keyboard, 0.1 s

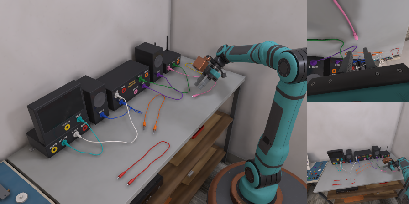R 238 885 1323, -65 70 -31, 43 0 -90, 29. Camera 955, -1 60 80, 100 2 0

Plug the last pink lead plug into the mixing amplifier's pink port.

-
